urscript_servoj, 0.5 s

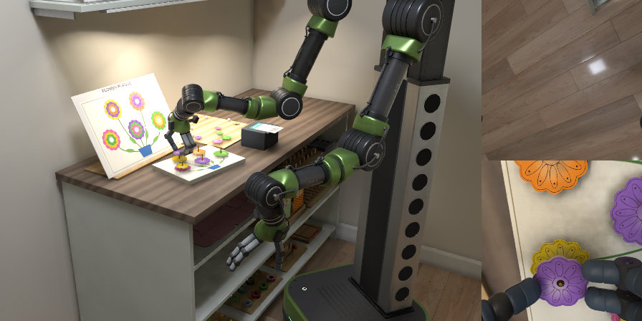R joints 2 17 87 -36 -82 -122, 607 -307 849, 1 -4 -100, -46 89 -4, 29, tips 0 -23 129, 12 22 130, -12 24 130. L joints 16 18 73 2 -114 -15, 566 326 765, 32 -11 -94, -95 -7 -31, 126, tips 0 75 145, 12 -74 147, -12 -74 147. Torso joints 628. Base. Camera 1011 1373 1538, -33 -86 -39, -94 35 1
servoj([0.0312, 0.3044, 1.5145, -0.6358, -1.4375, -2.1214]) # right
rq_move(196) # right
set_thumb([0.000, -0.023, 0.129]) # right
set_index([0.012, 0.022, 0.130]) # right
set_middle([-0.012, 0.024, 0.130]) # right
servoj([0.2757, 0.3201, 1.2809, 0.0316, -1.9938, -0.2583]) # left
rq_move(0) # left
set_thumb([0.000, 0.075, 0.145]) # left
set_index([0.012, -0.074, 0.147]) # left
set_middle([-0.012, -0.074, 0.147]) # left
set_torso([0.628])
set_base([0.000, 0.000, 0.0000])

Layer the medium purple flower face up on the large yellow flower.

servoj([0.0313, 0.2999, 1.4766, -0.6398, -1.4026, -2.0952]) # right
rq_move(226) # right
set_thumb([0.000, -0.021, 0.128]) # right
set_index([0.012, 0.021, 0.130]) # right
set_middle([-0.012, 0.021, 0.129]) # right
set_base([0.000, 0.000, -0.0001])
